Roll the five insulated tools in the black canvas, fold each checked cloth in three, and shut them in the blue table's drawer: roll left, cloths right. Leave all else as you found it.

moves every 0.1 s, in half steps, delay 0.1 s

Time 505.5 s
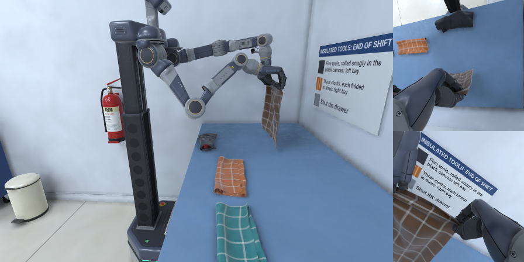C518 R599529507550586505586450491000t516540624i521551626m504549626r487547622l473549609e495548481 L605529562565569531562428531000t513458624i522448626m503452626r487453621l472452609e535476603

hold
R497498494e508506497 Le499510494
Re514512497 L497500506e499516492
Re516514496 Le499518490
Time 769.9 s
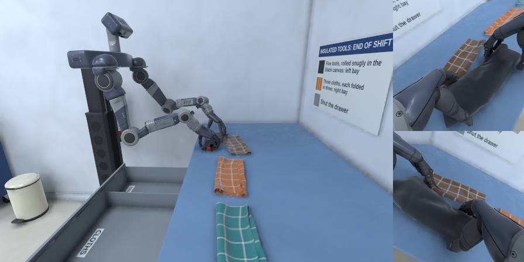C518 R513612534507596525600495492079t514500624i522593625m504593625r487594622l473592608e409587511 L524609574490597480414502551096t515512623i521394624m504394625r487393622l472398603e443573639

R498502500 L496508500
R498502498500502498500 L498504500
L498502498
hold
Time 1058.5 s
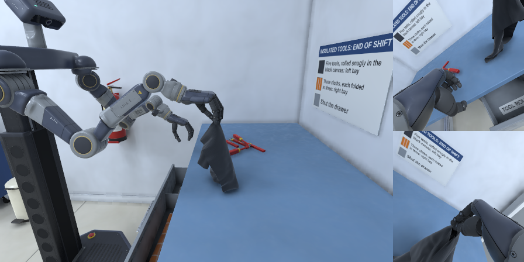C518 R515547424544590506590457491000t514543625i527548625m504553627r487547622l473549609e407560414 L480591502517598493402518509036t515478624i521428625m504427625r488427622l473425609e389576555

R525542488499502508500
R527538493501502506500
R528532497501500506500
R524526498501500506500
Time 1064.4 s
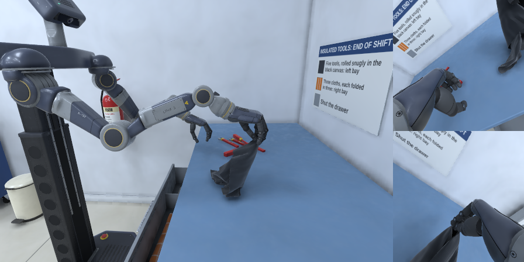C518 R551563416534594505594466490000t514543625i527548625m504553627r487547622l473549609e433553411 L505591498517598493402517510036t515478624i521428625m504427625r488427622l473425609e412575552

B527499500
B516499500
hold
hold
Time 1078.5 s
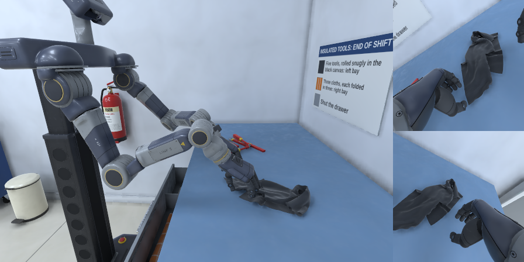C518 R532598395505598518596500474036t515521624i521572626m504572625r487573622l473576609e435582402 L530605445500599489400500494036t515478624i521428625m504427625r488427622l473425609e463569516

R499504486498508500500 L499524484
R497504494500506500500 L499522494
L500522500
R498502500498502500500 L500518500502500500500e504496498
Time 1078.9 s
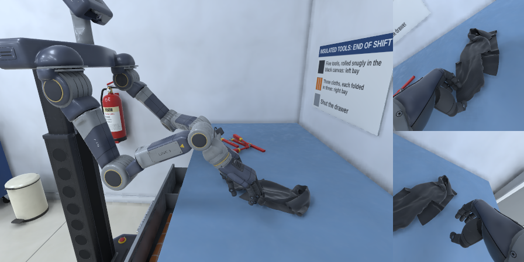C518 R532599391506598517595500468036t515521624i521572626m504572625r487573622l473576609e434582402 L530611440501600490401500489036t515478624i521428625m504427625r488427622l473425609e464569511

L498512500
R498500500500502500500 L498508500
hold
Lm500500501
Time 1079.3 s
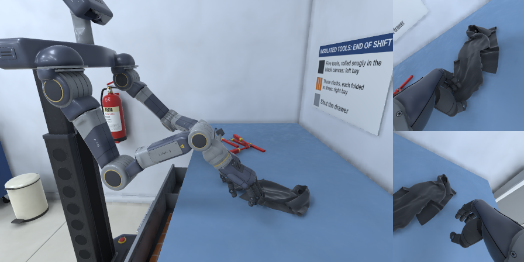C518 R532600391506599516594500466036t515521624i521572626m504572625r487573622l473576609e434582402 L530614440501600491401500489036t515478624i521428625m504428624r488427622l473425609e464568510

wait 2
L496502500t500496500i500504500m500504500r500505500l500504500
L494502501
L492502501t500496500i500504500m500504500r500505500l500504500
Lt500496500i500504500m500504501r500505500l500505500
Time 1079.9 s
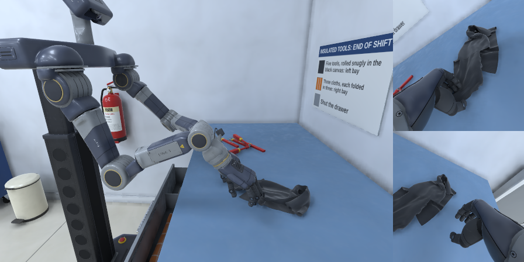C518 R532600391506598516594500466036t515521624i521572626m504572625r487573622l473576609e434582402 L530614440501600491401500489030t515476624i521431625m504431625r488431622l473428609e464568510

L494502503i500504500r500505500
L492502501t500497500i500505500m500503501r500505500l500505500
Lt500496500i500505500m500504500r500505500l499505500
L494502501i500505500m500504500r500505500l499505500
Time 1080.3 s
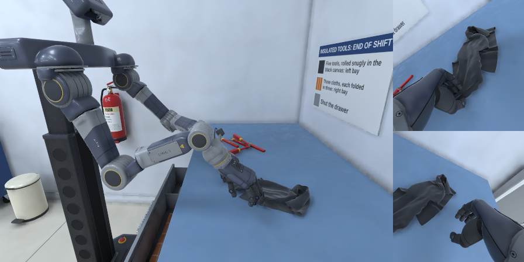C518 R532600391506598516594500466036t515521624i521572626m504572625r487573622l473576609e434582402 L529614439501600491401500489021t515472624i521436625m504436625r488437622l473433610e463569511

L492502503t500496500i500505500m500504500r500505500l500506500
Lt499496500i500505500m500503501r500505500l500506500
Lt499496500i500505500m500503501r500505500l500506500
L496502500t500496500i500505500m500503501r500505500l500506500
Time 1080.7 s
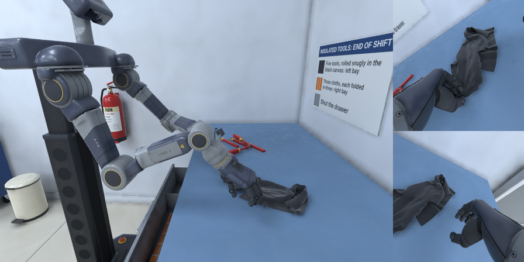C518 R532600391506598516594500466036t515521624i521572626m504572625r487573622l473576609e434582402 L528614439501600491401500489010t515467624i521442625m504442624r488443622l472441610e463569511

L496502500t500495500i500506500m500504501r500505500l500506500
Lt500495500i500506500m500504501r500506500l500506500
Lt500495500i500506499m500504501l500505499
Lt500495500i500506498m500504500
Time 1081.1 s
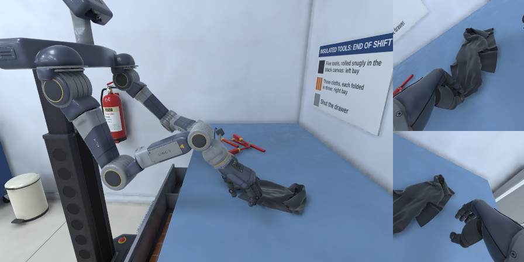C518 R532600391506598516594500466036t515521624i521572626m504572625r487573622l473576609e434582402 L528614439501600491401500489000t515462625i521448626m504447625r487450622l472448610e463569511

Lt500493499m500504500
Lt501493498m500501500
Lt501485495i499509497m500502499
L498502502t502478491i498513495m500504498
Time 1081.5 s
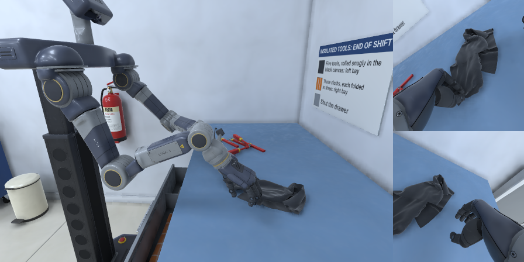C518 R532600391506598516594500466036t515521624i521572626m504572625r487573622l473576609e434582402 L528614439501600491401500489000t515462626i522449626m504451625r488453622l472451609e463569511

R498500504 L499498506t502476490i498514494
R499500506 L501490512500502500500m500504498
R501502508498500500500 L504482518500504500500m500504498
R503502510 L504480524500506500500i494511495
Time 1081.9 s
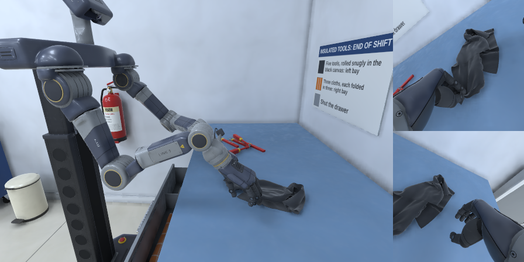C518 R532600391506599516594500466036t515521624i521572626m504572625r487573622l473576609e434582402 L529613441501600492400500490000t515459624i526452625m504450625r488453622l472451609e463569512

R503504514498500500500 L507482528500508500500
R503504516496500500500 L509488531500508500500
R504506518 L509492533500508500500i495512495
R504506520498500500500 L509496535500508500500
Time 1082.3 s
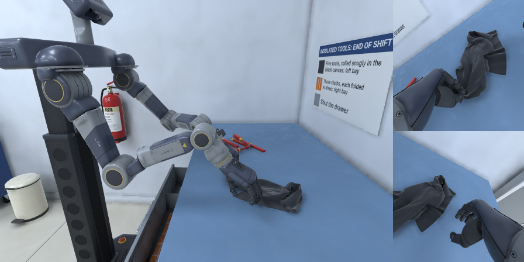C518 R534601394505599514594500466036t515521624i521572626m504572625r487573622l473576609e434582403 L531610447500600492400500496000t514458624i524451625m503449625r488453622l472451609e462570516

R504506522 L510498537500508498500
R504506524498502500500 L510498537500508498500e495500531
R504504526496502500500 L510498537500508500500
R505504528 L512496539500508500500
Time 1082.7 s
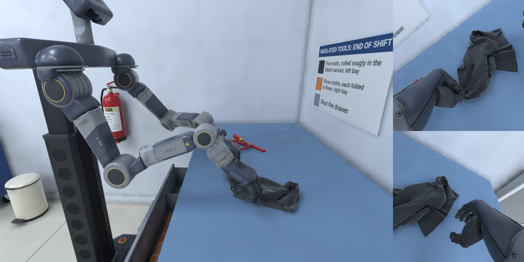C518 R535603399505599513594500465036t515521624i521572626m504572625r487573622l473576609e435582404 L533609455500600492400500502000t513459624i523451625m503449626r488453622l472451609e460571523

R505506530498500502500 L512498539500508500500
R505506530498500502500 L510498539500506500500
R504504526498502500500 L509498535500506500500
R504504522 L507498528500506500500
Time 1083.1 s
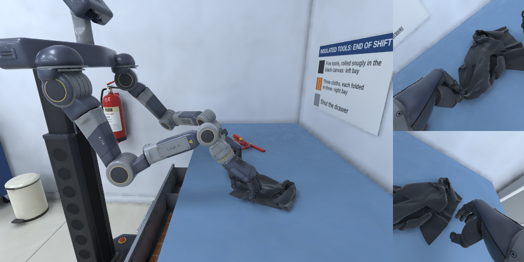C518 R536604405504599511594500465036t515521624i521572626m504572625r487573622l473576609e436581405 L536609463499600492400500508000t513459624i523451625m503449626r488453622l472451609e458571528

R501502516498500500500 L504498520
R501500510 L503498514
hold
hold
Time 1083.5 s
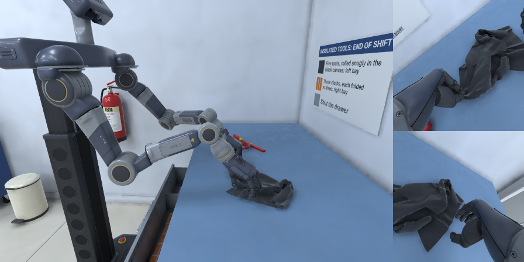C518 R537605408504599510593500465036t515521624i521572626m504572625r487573622l473576609e437581407 L537609467499600491400500510000t513459624i523451625m503449626r488453622l472451609e457572531

hold
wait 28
R494500505 L498500500496502500500
R489500511500502500500 L498498500494502501500
R484500520500504498500 L498498502492502501500
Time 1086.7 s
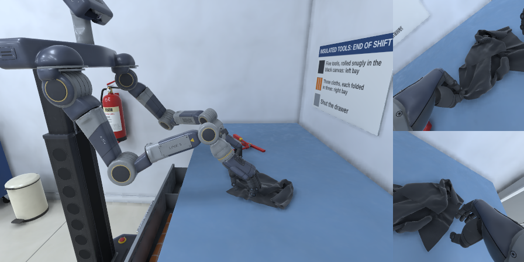C518 R537605409504599510593500464036t515521624i521572626m504572625r487573622l473576609e436581407 L537609467499599490401500510000t513459624i523451625m503449626r488453622l472451609e457572531

R480500526500504498500 L498498504488504501500
R479502532500506498500 L498496504484504501500
R479504536500506498500 L498496502482504502500
R481512538498506500500 L498496502484506501500
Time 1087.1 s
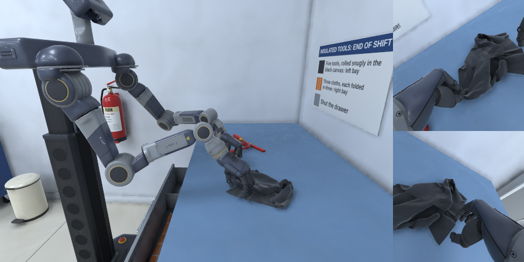C518 R533606415506599509592498461036t515521624i521572626m504572625r487573622l473576609e433583408 L537609467497598480401500513000t513459624i523451625m503449626r488453622l472451609e455573533

R483520538496506500500 L498496502486506501500
R488524527498506500500 L498498502490504501500
R493524515 L498498500494502501500
R499522506 L498498500498502500500
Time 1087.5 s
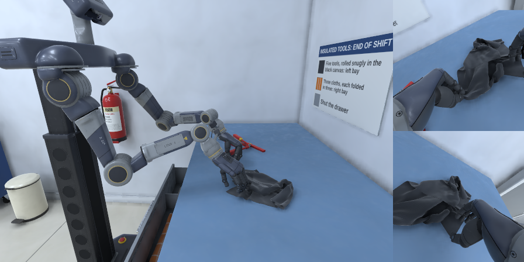C518 R530610421506600507590498457036t515521624i521572626m504572625r487573622l473576609e430584410 L537608467496596471401500516000t513459624i523451625m503449626r488453622l472451609e452574534

R498518502
R498512500
R498508500
hold
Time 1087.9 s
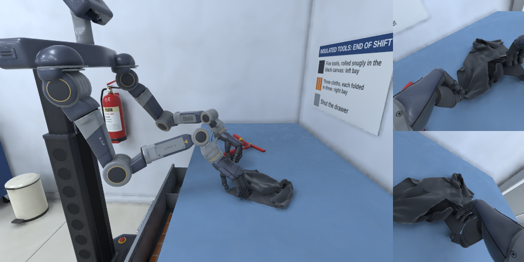C518 R530614422506600508590498457036t515521624i521572626m504572625r487573622l473576609e429584411 L537608467495596471401500517000t513459624i523451625m503449626r488453622l472451609e452574534

hold
R496502500500500502500t500504500i500494499m500496500r500496500l500495500
Ri500494500m500495500r500495500
R496502500t500504500i500495500r500495500l500495500
R494502501t500504500i500495500m500496500r500495500l500495500
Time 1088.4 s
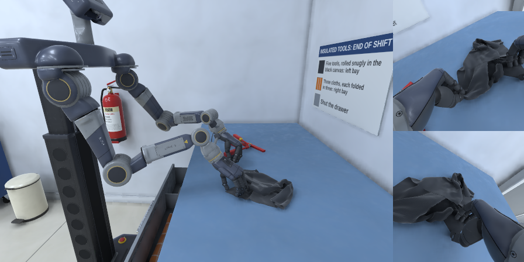C518 R530614422506600507590498457030t515523624i521567625m504569625r487570622l473572609e429584411 L537608467495596471401500517000t513459624i523451625m503449626r488453622l472451609e452574534

R494502501t500504500i500494500m500496501r500495500l500495500
R494502501t500504500i500495500m500496501r500495500l500495500
Rt500504500i500494500m500496501r500495500l500496500
R494502501t500504500i500494500m500495500r500495500l500496500
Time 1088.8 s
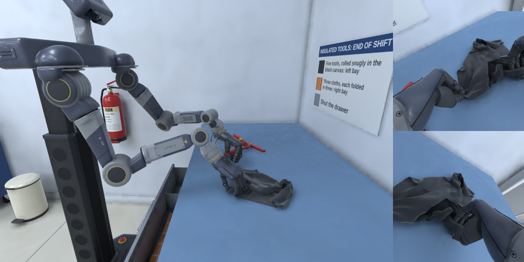C518 R530614423506600507590498457020t515528624i521561626m504563625r487564622l473566609e429585411 L537608467495596471401500517000t513459624i523451625m503449626r488453622l472451609e452574534

Rt500504500i500494500m500495500r500495500l500496500
R494502501t500505500i500494500m500496500r500494500l500496500
Rt500505500i500494500m500496501r500494500l499496500
R496502500t500505500i500493499m500496501r500494500l499496500
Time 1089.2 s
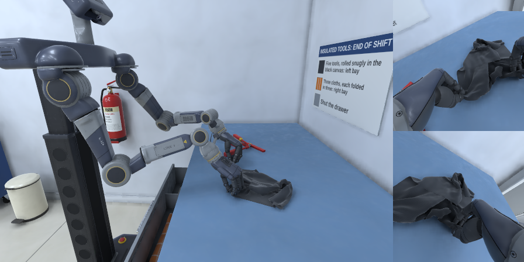C518 R529614423505600507590498457008t515533624i521554626m504557625r487557622l473560609e428585411 L537608467495596471401500517000t513459624i523451625m503449626r488453622l472451609e452574534

Rt500505500m500496501r500494500l500496500
Rt500505500m500496501r500494500l500495500
Rt500507499i500497499m500496500l500495500
Rt500508499m500496500l500495500
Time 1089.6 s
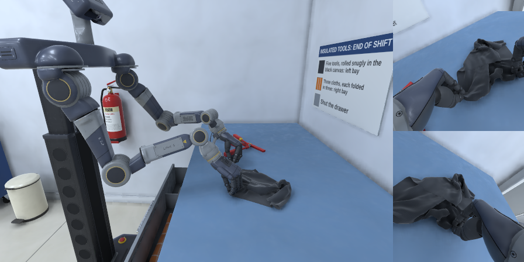C518 R529614423506600507590498457000t515536625i521550626m504551625r487549622l472555609e428585411 L537608467495596471401500517000t513459624i523451625m503449626r488453622l472451609e452574534

Rt500510497i499494498m500499499l500496500
Rt501518493i498490496m500497498
Rt502525490i498486494m500494497
hold
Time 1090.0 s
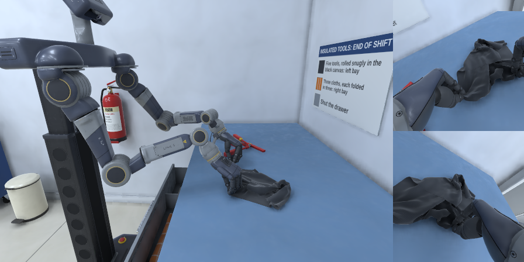C518 R529614423505600507590498457000t515538625i521551626m504549625r487547622l472550609e428585411 L537608467495596471401500517000t513459624i523451625m503449626r488453622l472451609e452574534

hold
hold
Rt502523491
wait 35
R498496498500498500500 L498496500502498500500
R497488494498494500500 L498490502504498498500
R501476492500490498500 L498484504506498495500
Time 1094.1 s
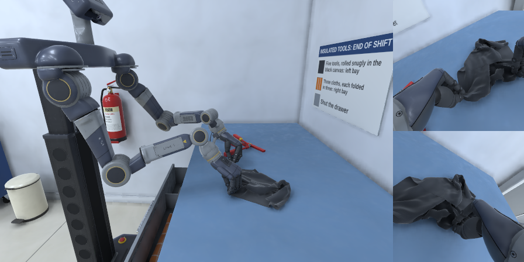C518 R529613423505600507591498458000t515539625i523551626m503549625r487547622l472549609e428585411 L537608468496596472401500516000t513459624i523451625m503449626r488453622l472451609e452574534

R503464492500488498500 L497480506508496495500e509492507
R503454488500486498500 L497474508510496495500
R505450487500484496500 L499468510510496495500
R509450487498484496500 L501462512507496493500
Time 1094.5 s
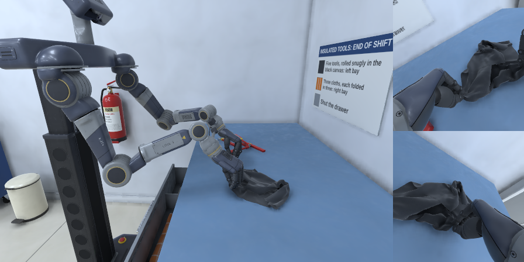C518 R530605420506600507594497467000t515539625i523551626m503548625r487547622l472549609e430584410 L537603470500597478401503514000t513459624i523451625m503449626r488453622l472451609e453573535

R509450489498486496500 L505460514507498493500
R513448489498488496500 L509456513508498495500
R515448491497490494500 L511454513508498495500
R517450490497490494500 L513452511507496493500
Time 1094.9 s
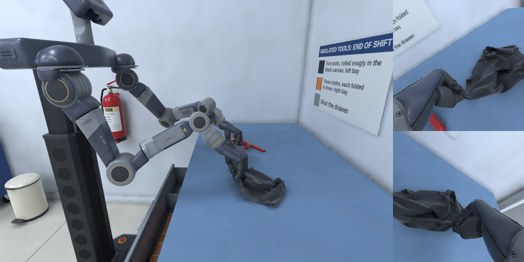C518 R533594418508599506597493477000t515539625i523551626m503548625r487547622l472549609e434582408 L540594473505598483401507512000t513459624i523451625m503449626r488453622l472451609e456571536

R519452490497490494500 L513452509507496493500
R519452490499490494500 L515454507505498493500
R517452492499492494500e527482487 L516454504503498492500
R520452494499494492500e527482487 L518454500503500490500
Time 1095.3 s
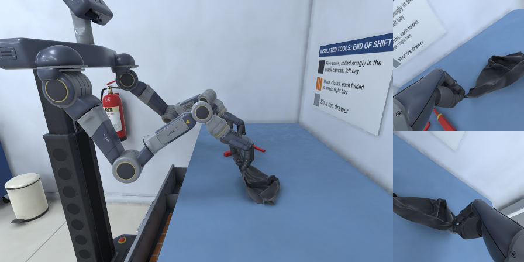C518 R538584416512599506598489485000t515539625i523551626m503548625r487547622l472549609e440579407 L543584475510599488401511510000t513459624i523451625m503449626r488453622l472451609e461567536

R522454494499496490500 L520454498503500490500
R524456494499496488500 L524454500501500490500e524474502
R526456494499496488500 L526456502501500490500e522472502
R524460496499498490500 L524462502501498490500e520478498
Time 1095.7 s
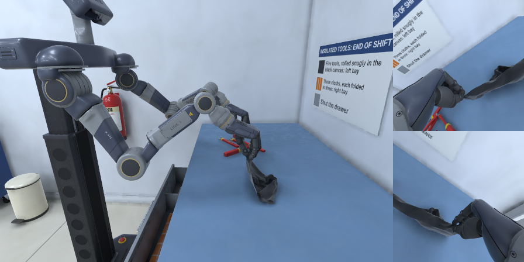C518 R543574415520598505598481488000t515539625i523551626m503548625r487547622l472549609e445576405 L549574475518598489402519510000t513459624i523451625m503449626r488453622l472451609e465562537

R520466496499498492500 L520466500501498492500
R512476499499498494500 L514474499501500494500
R508484497 L510482499
R502492500500500498500 L504492500500500498500
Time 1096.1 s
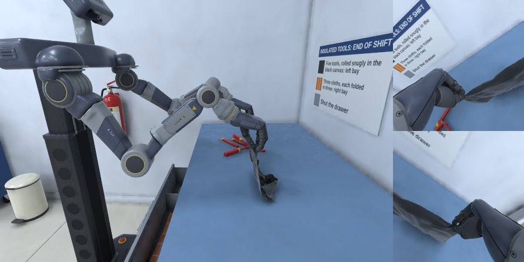C518 R548568414524597505597476490000t515539625i523551626m503548625r487547622l472549609e449573404 L554568475523597491403524510000t513459624i523451625m503449626r488453622l472451609e469558536

hold
hold
hold
L498498500
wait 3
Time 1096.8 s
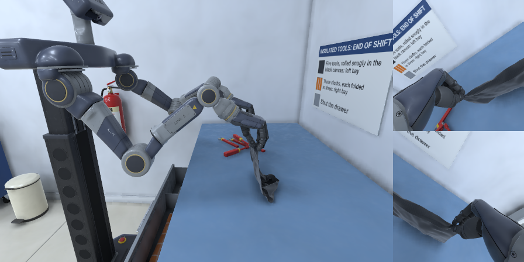C518 R548567414525597505596476490000t515539625i523551626m503548625r487547622l472549609e449572404 L554567475523597490403524510000t513459624i523451625m503449626r488453622l472451609e469557536

hold
R504492500500500498500 L502492500500500498500
R510484497500500496500 L510484499500500496500
R518474496499500494500 L518474498499500492500
R526464496499500492500 L524464498499500490500
R532456497499500488500 L532454499499500488500
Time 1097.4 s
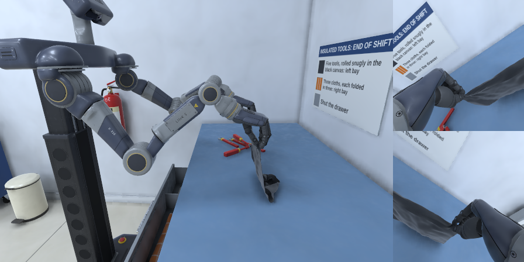C518 R551564414527596505596473490000t515539625i523551626m503548625r487547622l472549609e451571404 L557564475526596490404527510000t513459624i523451625m503449626r488453622l472451609e470556536

R536448497499500486500 L538448496499500486500
R538446494499500486500 L538446496499500486500
R538446494499500486500 L538446496499500486500
R538446494499500484500 L538446496499500486500e519466492
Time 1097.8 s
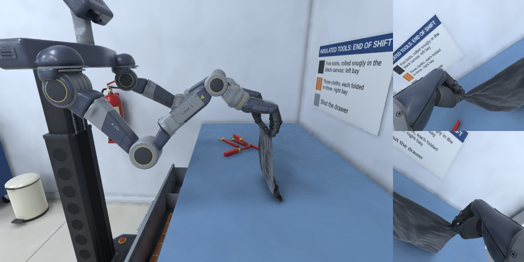C518 R559554413536593504593465490000t515539625i523551626m503548625r487547622l472549609e457565404 L566553474535593489407536510000t513459624i523451625m503449626r488453622l472451609e475551533

R538444494499500484500 L538446496499500486500
R538444494499500486500 L538446496499500486500
R538446496499500486500 L538446496499500484500
R538446496499500484500 L538444496499500484500
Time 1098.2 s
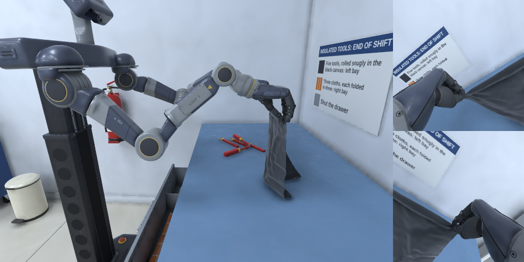C518 R569541411545589503589455491000t515539625i523551626m503548625r487547622l472549609e463558404 L575542473544589489411545509000t513459624i523451625m503449626r488453622l472451609e479543531

R536446495499500484500 L536444495499500484500
R536446495499500484500 L536444495499500484500
R536446495499500484500 L536446497499500484500
R536444495499500484500 L536446497499500484500
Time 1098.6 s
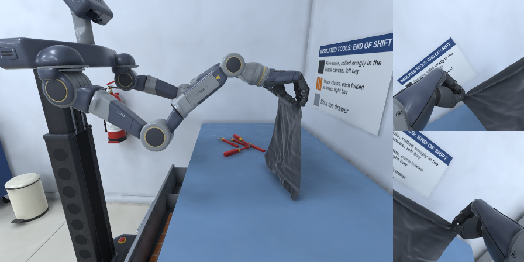C518 R578530410555583502583445492000t515539625i523551626m503548625r487547622l472549609e467550404 L584530472554583488417555509000t513459624i523451625m503449626r488453622l472451609e482537528

R534446495499500484500 L534446495499500484500e512464483
R530452495499500486500 L530450495497498486500
R524460498499500488500 L524458496497500488500
R516468499499500492500 L518470498499500492500
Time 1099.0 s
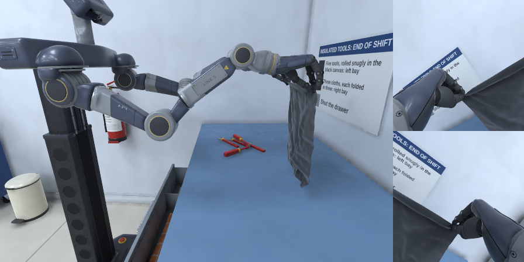C518 R587518409564577501577437492000t515539625i523551626m503548625r487547622l472549609e471542404 L593518471562577487423563508000t513459624i523451625m503449626r488453622l472451609e484530524

R510478499499500494500 L510480499499500494500
R504490500 L502488500500500496500
L498496500
hold
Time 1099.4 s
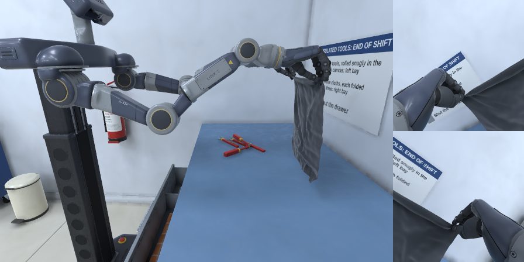C518 R590514409567574501574433493000t515539625i523551626m503548625r487547622l472549609e473538404 L596513470566574486426567507000t513459624i523451625m503449626r488453622l472451609e485527522

R496498498
hold
hold
hold
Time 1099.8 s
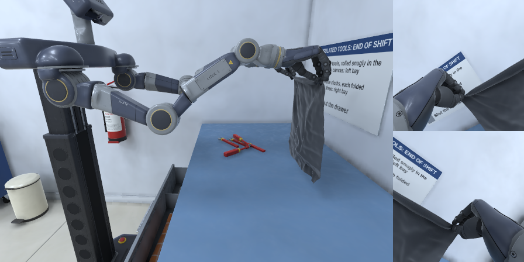C518 R590514409567574501574433493000t515539625i523551626m503548625r487547622l472549609e473539404 L596513470566574486426567507000t513459624i523451625m503449626r488453622l472451609e485527522

hold
hold
hold
hold
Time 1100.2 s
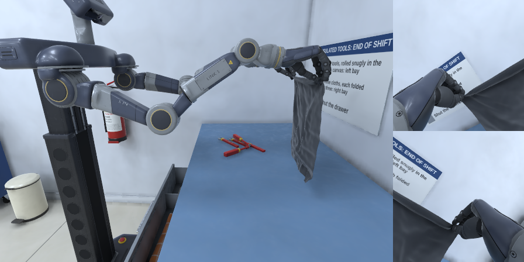C518 R590514409567574501574433493000t515539625i523551626m503548625r487547622l472549609e473539404 L596513470566574486426567507000t513459624i523451625m503449626r488453622l472451609e485527522

hold
hold
hold
hold
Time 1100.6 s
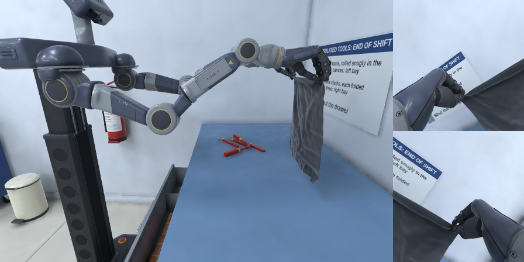C518 R590514409567574501574433493000t515539625i523551626m503548625r487547622l472549609e473539404 L596513470566574486426567507000t513459624i523451625m503449626r488453622l472451609e485527522

hold
hold
hold
hold
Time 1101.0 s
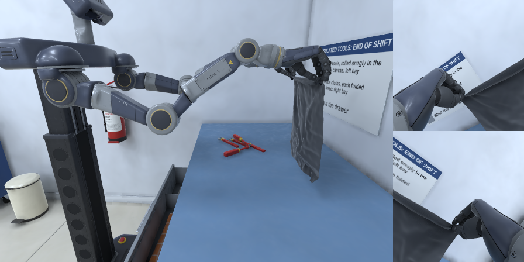C518 R590514409567574501574433493000t515539625i523551626m503548625r487547622l472549609e473539404 L596513470566574486426567507000t513459624i523451625m503449626r488453622l472451609e485527522

hold
hold
hold
hold
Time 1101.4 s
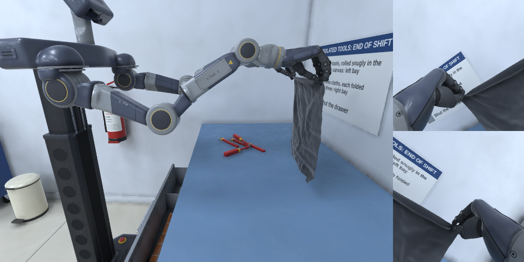C518 R590514409567574501574433493000t515539625i523551626m503548625r487547622l472549609e473539404 L596513470566574486426567507000t513459624i523451625m503449626r488453622l472451609e485527522

hold
hold
hold
hold
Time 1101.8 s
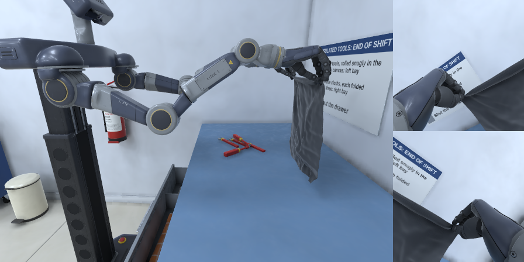C518 R590514409567574501574433493000t515539625i523551626m503548625r487547622l472549609e473539404 L596513470566574486426567507000t513459624i523451625m503449626r488453622l472451609e485527522

hold
hold
R498506500 L498506500500500502500
R498516500500500504500 L498516500
R496528500501500506500 L496528500500500504500
